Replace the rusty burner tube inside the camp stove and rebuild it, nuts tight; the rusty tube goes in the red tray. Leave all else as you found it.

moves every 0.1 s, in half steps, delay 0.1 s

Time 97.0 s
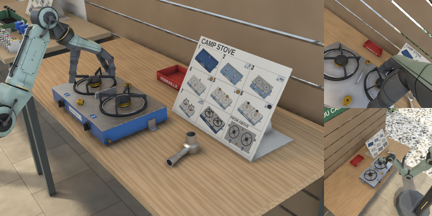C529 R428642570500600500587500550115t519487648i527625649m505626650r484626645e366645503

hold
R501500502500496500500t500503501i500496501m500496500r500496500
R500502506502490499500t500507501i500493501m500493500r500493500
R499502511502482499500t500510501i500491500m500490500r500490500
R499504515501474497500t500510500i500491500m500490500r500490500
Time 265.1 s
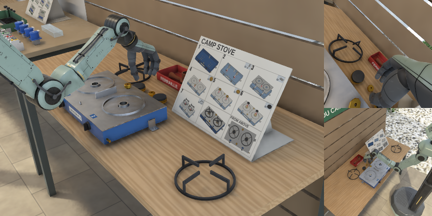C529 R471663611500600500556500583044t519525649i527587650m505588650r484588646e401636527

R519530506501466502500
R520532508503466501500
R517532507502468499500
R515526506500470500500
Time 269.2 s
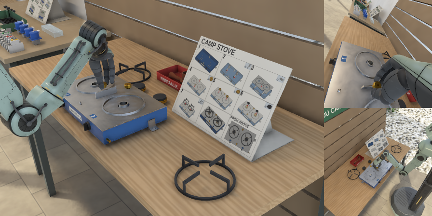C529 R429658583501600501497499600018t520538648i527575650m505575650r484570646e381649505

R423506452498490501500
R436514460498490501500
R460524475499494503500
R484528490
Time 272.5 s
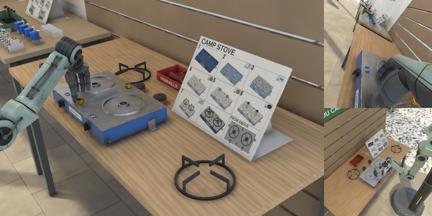C529 R411667589500600506491494599057t527520648i527595649m505596650r484596646e370651498

R532502468t488492500
R512504454t492489501
R488504458t497488501
R468500473t501492501
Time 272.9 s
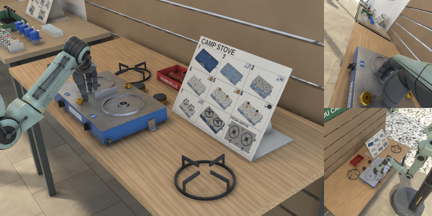C529 R416668582500600507491493599061t513516647i527596649m505596650r484596646e368652495

R462500494t503497501
R467502515t505500501
R478500530t505504501
R493500536t506509501
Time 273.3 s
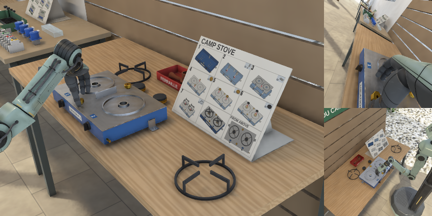C529 R409668582500600507491493599072t516505648i527596649m505596650r484596646e365652493

R511500539t503513501
R528500535t499515500
R540500514t495512499
R547500489t491508499
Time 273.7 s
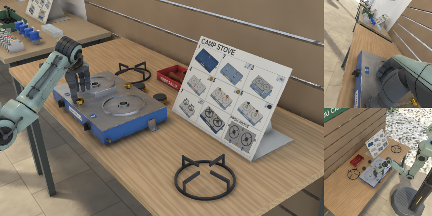C529 R411668589500600506491494599059t527518649i527596649m505596650r484596646e370651498

R533500466t491501499
R510502454t493495500
R487502460t497491501
R470502472t501489501
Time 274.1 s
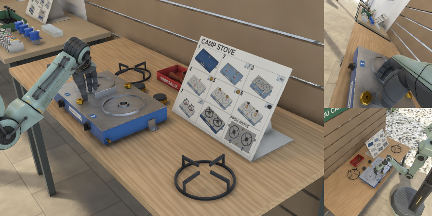C529 R416667582500600507491493599051t513526647i527596649m505596650r484596646e368652495

R461502492t507489501
R460502513t512494501
R471500528t514501502
R490500539t511509501
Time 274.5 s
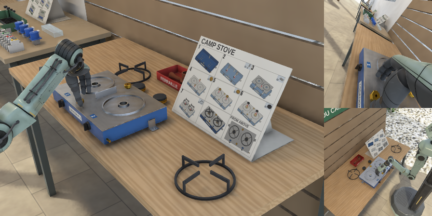C529 R409668582500600507491493599071t516506648i527596649m505596650r484596646e365652493

R511500541t505512501
R528500533t500512500
R539498510t496509500
R544500486t493504500
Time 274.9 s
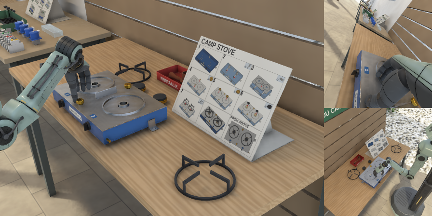C529 R411668589500600506491494599058t528519649i527596649m505596650r484596646e370651498

R532500468t492499500
R511502456t492493500
R488504458t495488500
R468504468t500484501
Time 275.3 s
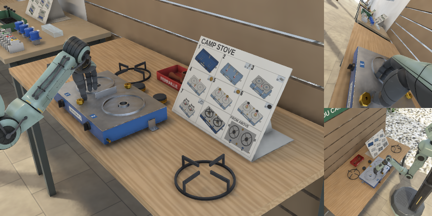C529 R416667583500600507491493599048t515529647i527596649m505596650r484596646e368652495

R460502488t506484501
R459502511t512490501
R472502530t513499501
R492500539t510505501
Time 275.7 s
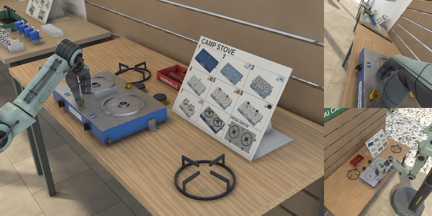C529 R409668582500600507491493599071t517506648i527596649m505596650r484596646e365652493

R513498538t505509501
R527500531t500511501
R539500510t495511500
R544500487t493507500
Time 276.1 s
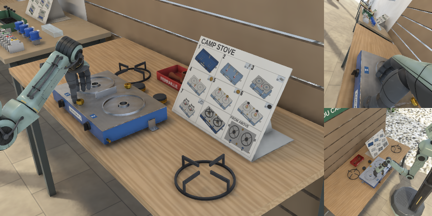C529 R411668589499600507491493599061t530516649i527596649m505596650r484596646e370651498

R537502467t490500500
R520504453t488493500
R491504454t491486501
R466502467t497483501
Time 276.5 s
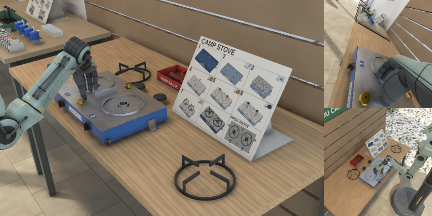C529 R417667582500600507491493599050t517527648i527596649m505596650r484596646e368652495

R471502482t502487501
Rt506494500
Rt505499500
R503500501t504504500
